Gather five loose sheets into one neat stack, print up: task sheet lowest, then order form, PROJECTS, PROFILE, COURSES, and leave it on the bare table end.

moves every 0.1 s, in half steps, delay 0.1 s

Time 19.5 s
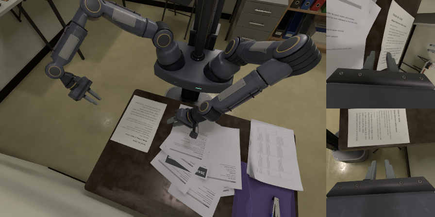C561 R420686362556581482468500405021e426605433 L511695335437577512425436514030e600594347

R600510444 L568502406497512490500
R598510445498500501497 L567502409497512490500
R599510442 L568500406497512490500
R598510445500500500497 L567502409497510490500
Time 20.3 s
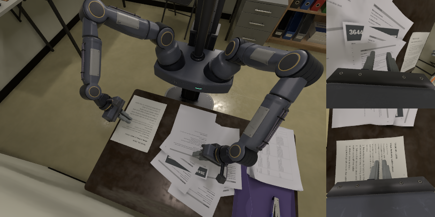C561 R464692336556581482469500405008e433604413 L541696293452586518420449530030e603606339

R599512442 L556522414495510491500
R597512443498500501492 L541540432498508492500
R599512442 L513552464498506494500
R596516445 L491550492
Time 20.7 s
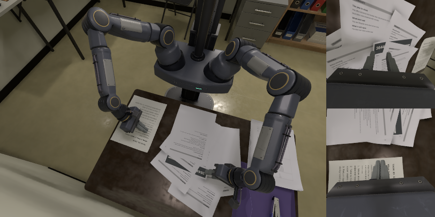C561 R483694326556581482469500405000e438606402 L551700278458589520419454537030e601617334

R594530452499502498500 L485530507
R586542459 L494512506
R563548473
R541546484
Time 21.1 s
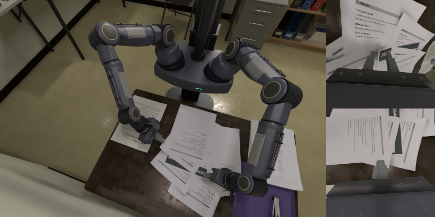C561 R504702314556581481468500405000e447613386 L550707277459589520419455538030e599621332

R519528494
hold
R499498503
hold
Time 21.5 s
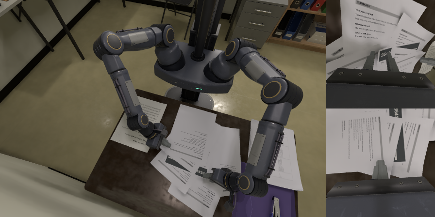C561 R508707313556581481468500405000e448615383 L550707277459589520419455538030e599621332

hold
hold
R499498503
R497500503 L499498503
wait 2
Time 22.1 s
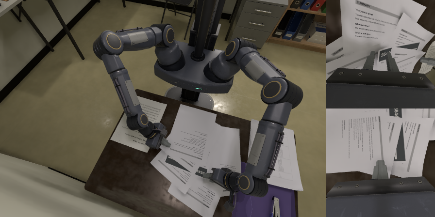C561 R507707313556581481468500405000e448615384 L549707277459589520419455538030e599621332

R501498502
hold
R501506502 L499504503499500498500
R498520501501498502500 L495512504497500497500
R496526501 L490516508496500495500
R498520501 L488510508
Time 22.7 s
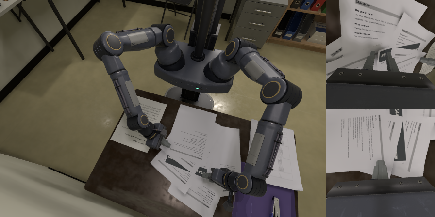C561 R507709313556581481468500405000e448616383 L549709277460590519419456538030e598621332

R501510502 L486502509501500502500
R501502502 L484498509506500511500
L484496509509500520500
L486494509513500527500
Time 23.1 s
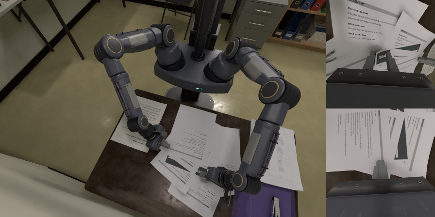C561 R507712313556581482469500405000e448618382 L546710278459589520420454538030e597622331

L488490508515500533500
L488490508516500537500
L492494507513500527500
L495496504506500513500
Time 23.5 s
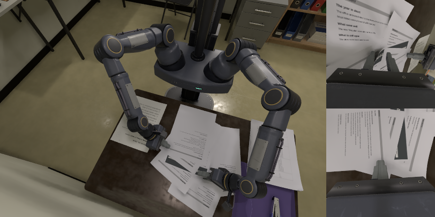C561 R507712313556581482469500405000e448618382 L543709280438573529434432531030e604633329

hold
hold
L501498502500500500470
hold
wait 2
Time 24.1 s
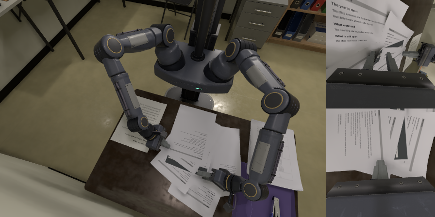C561 R507712313556581482469500405000e448618382 L543708280436571530436429530030e604633329

hold
hold
hold
hold
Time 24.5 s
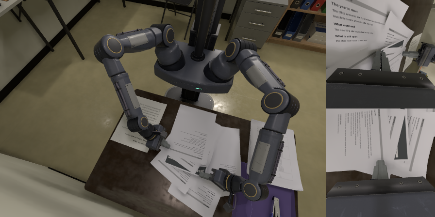C561 R507712313556581482469500405000e448618382 L543708280436571530436429530002e604633329

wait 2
L520484496
L541468489
L558452483
L565442481
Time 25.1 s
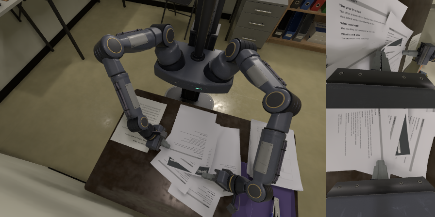C561 R507712313556581482469500405000e448618382 L546705278436571530436429530002e606632330

L567438480
L569436479
L562430484499500503500
L554422491495502504500
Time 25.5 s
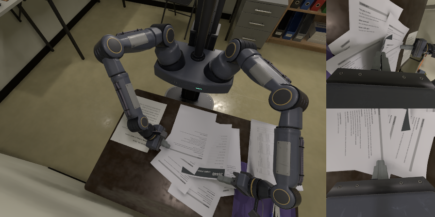C561 R507712313556581482469500405000e448618382 L562691273436571530436429530002e611629331

L540418500493504504500
L529412505489506506500
L520406510488506508500
L512404517487508511500
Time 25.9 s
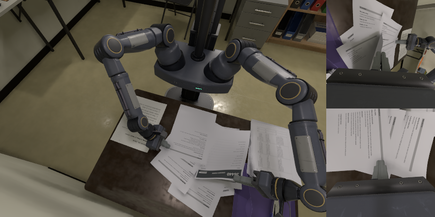C561 R507712313556581482469500405000e448618382 L570674273434570527440429537002e615620335

L506404525487510513500
R497496503 L500408534486510515500
R480468509502504499500 L492414545487512517500
R461438515504508499510 L486416553487514519500
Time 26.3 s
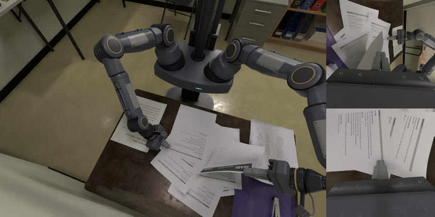C561 R506712313556581482469500405000e448618382 L571657277430567525448428546002e619611340

R441432519508518498506 L480422561488514521500
R430448523513526496508 L478426566488514523500
R426462524516532492500 L478428566488514523500
R430470523516534492500 L478428566488516523500
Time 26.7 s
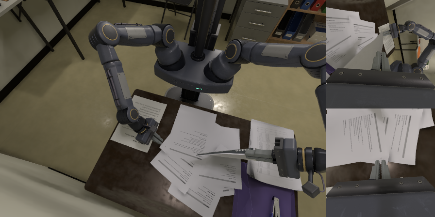C561 R495700316555581480458506410010e444609391 L568641289423559526463426557002e625599351

R431474521517534494500 L476428567488516523500
R431474521517534494504 L474430569488514523500
R432474522517534494500 L465440568490512520500
R430474523517534494500 L454450572491512518500
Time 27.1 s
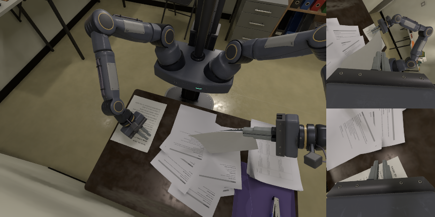C561 R481694321553582477438519424010e441604400 L563626302418548530481427566002e629591361

R432474522517534494500 L438468573495508510500
R431474521517534494504 L424482576497504505500
R432476522517534494500 L415494576499502503500
R432480522517534494500 L413500575
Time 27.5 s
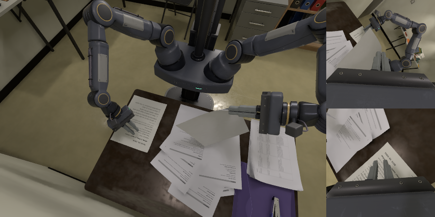C561 R466689325550583474422530445014e440599407 L550619317416543533491429570002e628583370

R428482524517534494500 L410502574
R428484524517534494505 L410502574
R430490523517532494500 L412502573
R428492524517532494500 L412502573
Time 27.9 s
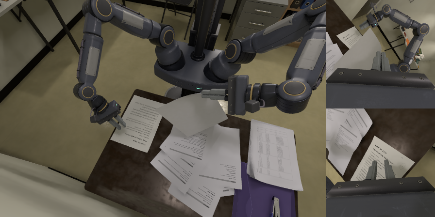C561 R451685329547584472413539470019e440596411 L531620332416542533492429570002e624578376

R426494524517534494500 L410502574
R424496525517534494504 L411502575
R426496524517534494500 L411500575
R426496526517534494500 L412500573
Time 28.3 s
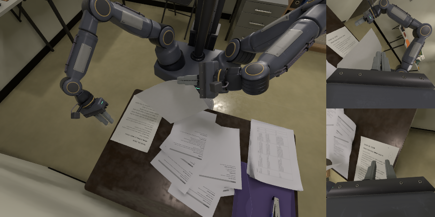C561 R433684335543586472411545501023e438597413 L510620349416543533492429570002e619576376

R426496526517534494500 L410502574
R425498527517534494505 L410502574
R428496524517534494500 L412500573
R428496524515534495500 L412500573
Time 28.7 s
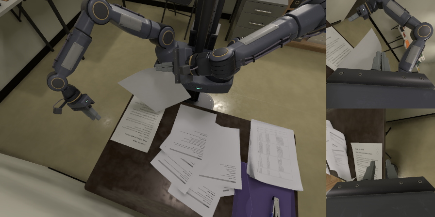C561 R419684339541587472416547525028e436599413 L493621363416543533492429570002e612576372

R430496525515532495500 L410502574
R436496523515528495500 L410502572
R462496512510518497500 L409506568
R489498506504506501503 L414512553
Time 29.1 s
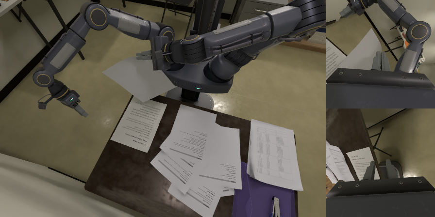C561 R404683344538589473426546549028e434603412 L474622378416543533492429570002e598577368

L441534507
L477554449
R504498499498500501500 L504562410
L516562402
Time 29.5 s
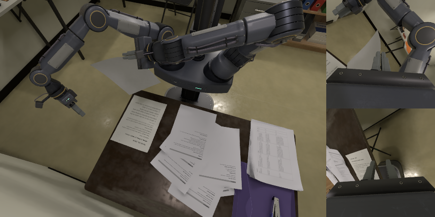C561 R402683344537589474427545552031e433604412 L461629380416543533492429570002e585581362

L523562402
R503496503500500500500 L522562407
L522568407
R503498501 L521572411500498500500
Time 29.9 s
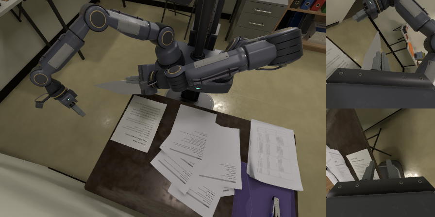C561 R403683344537589473428546552031e433604412 L464642360416542533492429570002e587591350

L521576415
L517578419500498500500
L516582419501496496500
L516584421501494491500
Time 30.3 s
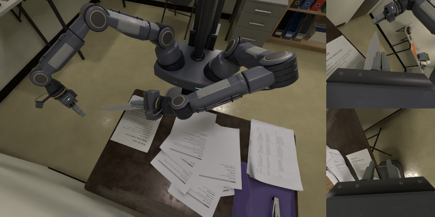C561 R403683344537589474428546552031e433604412 L468658341415542533491429570002e589604340

L516586427505488482500
L514588432508486474500
L511582444511484469500
L511576450515482468500
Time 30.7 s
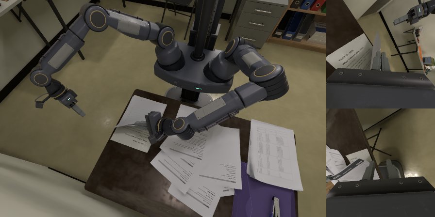C561 R403683344537589474428546552031e433604412 L471676325419551529478428566002e584612336

L510568459517482469500
L507566464520482470500
L505568469523482474500
L506570473525484475500
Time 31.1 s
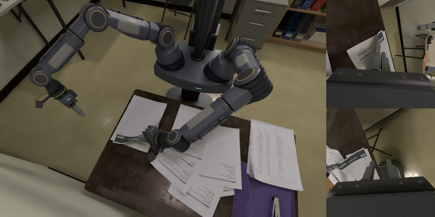C561 R403683344537589474428546552031e433604412 L472692316429565527454428552002e573615337

L506568479525484479500
L503558484522486482500
L503532491
L503510497503498497500
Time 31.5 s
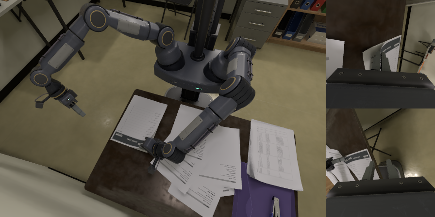C561 R403683344537589474428546552031e433604412 L473706311436570531438429534002e564626336

hold
hold
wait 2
L503496501
R504498501
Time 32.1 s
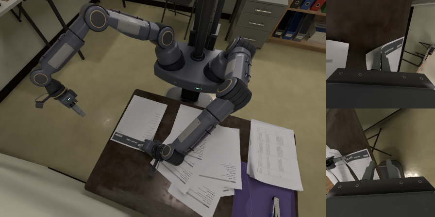C561 R403683344537589474428546552031e433604412 L473707310437571532437429532002e563627336

hold
hold
hold
L503498503500498500500
L504498505500496500510
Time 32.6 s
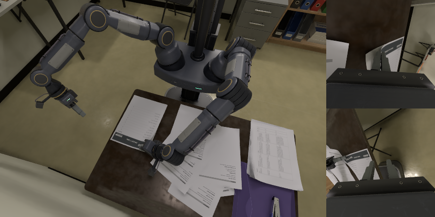C561 R403683344537589474428546552031e433604412 L473707310437571531437429532002e563627336

hold
hold
hold
hold
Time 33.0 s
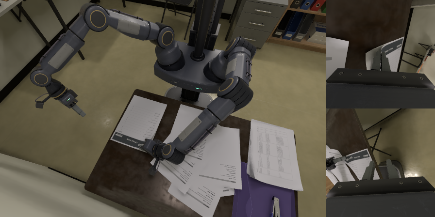C561 R403683344537589474428546552031e433604412 L473707311436571530436429531006e564626336

hold
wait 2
R529502486 L517494494
R555506469 L532490488501498502500
R580508455 L542480482501490502500
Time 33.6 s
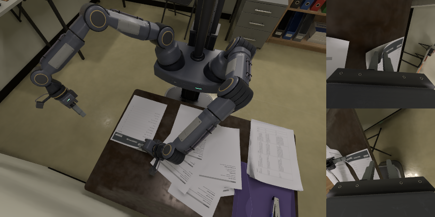C561 R406684342537589474428546552031e435602411 L475707310436571530436430531012e566625335

R589510450499500498500 L545470483500482500488
R596512445 L546450493496484501500
R592512447 L549440507490492501500
R593512449 L556452522482508504500
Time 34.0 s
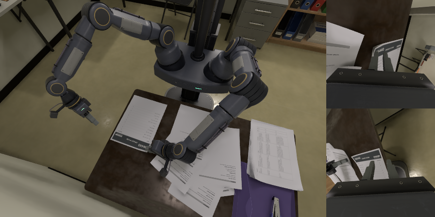C561 R422686333538589473428546552031e439600408 L483701307433571524434429526012e573617336

R595514448 L566476533478520505500
R594514446497500499500 L569496536477528506500
R594514446 L566498540474530504500
R590512447 L563500538474532504500
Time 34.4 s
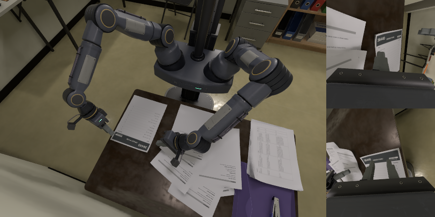C561 R441689322538588473428547551031e444599401 L495695313433572521440432543000e586607338

R590512447 L563500538476532504500
R594512446 L567502537476530504500
R593512449 L565500538477530506500
R594514446497500499500 L566500540477530506500
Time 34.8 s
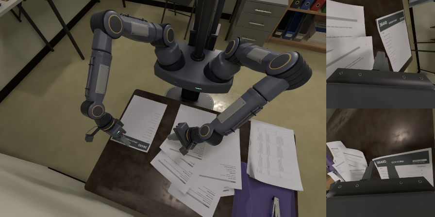C561 R463693309538588473428547551031e454600390 L510695322436574522456442569000e601602342

R588520448 L562502536476530504500
R579534453 L563502538476530504500
R567548461 L563500538476530504500
R546552472 L562500536476530504500
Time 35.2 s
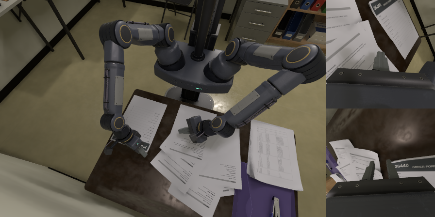C561 R479697299539588472428548551031e460604382 L522696329438575522473453584000e609599345

R528548482 L562502536476532504500
R510528492 L563502538476530504500
L563502538476530504500
R499498503 L565500538477530506500
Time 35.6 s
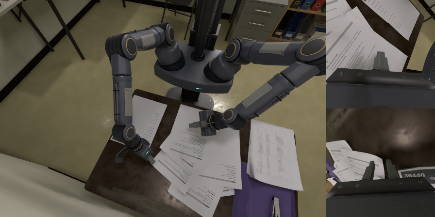C561 R486707295539588472428548551031e463611376 L535696336441578522494468595000e620597350

L562500536477530506500
L563502538476530504500
R501498502 L557508538476530504500
L544524538478528503500
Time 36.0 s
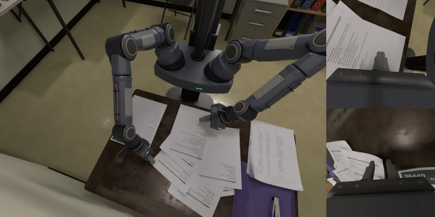C561 R486707295539588472429548551031e463611376 L548696344443579521516486598000e630594358

L525538538480524504500
L497546530488516502500
L481544519
L482526508
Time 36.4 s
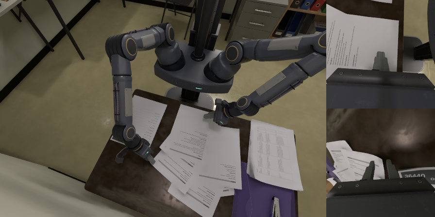C561 R486707295539588472429548551031e463611376 L554704351444581519532500595000e635597359

L493508504
hold
hold
hold
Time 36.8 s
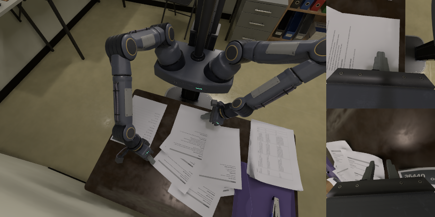C561 R486707295539588472429548551031e463611376 L552707352444581520533500595000e633600355

hold
R499498503 L498500501
R497500503
hold
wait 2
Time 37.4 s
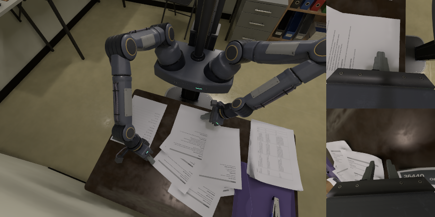C561 R485707295539588472428548551031e462611376 L551707352444581520533500595000e632600355

R502508499503502501500 L499512503
R506516498 L499526503
R511514494 L501524502
R512506492 L501514502498498501500
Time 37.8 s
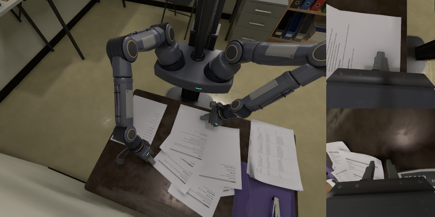C561 R486710294538588473429547552031e464613375 L551711352444581520533500594000e632603352

R515500493496500495500
R514496491492500490500
R510494492486500482500
R510492492482500477500
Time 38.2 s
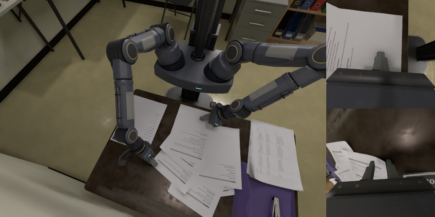C561 R489710292542585470431552550031e463614374 L551712352444581519532500595000e632603352

R509494495481500473500
R511492494481500475500
R507494496488500483500
hold
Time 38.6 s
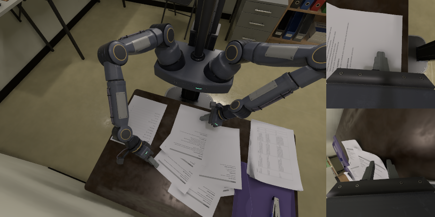C561 R491709290557571459443570542031e451622379 L551712352444581519532500595000e632603352

R501498502
R499498503498500501469
hold
R501498502
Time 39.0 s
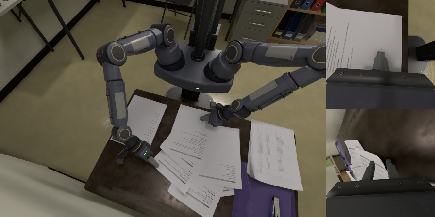C561 R491708290557571458443571541031e450622379 L551712352444581519532500595000e632603352

hold
hold
hold
hold
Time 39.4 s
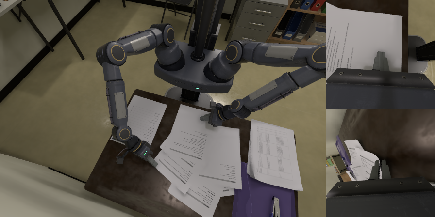C561 R491708290557571458443571541002e450622379 L551712352444581519532500595000e632603352

hold
hold
hold
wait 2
R490478509
